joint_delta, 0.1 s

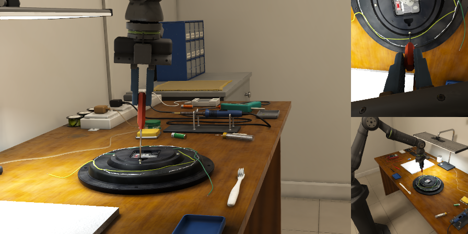R joints -34 41 75 0 57 -119, 534 350 177, 9 5 -99, -45 -89 -9, 15. Camera -368 753 326, 87 -46 -19, -48 -88 -5

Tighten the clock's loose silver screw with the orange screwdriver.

R501500502502496589491
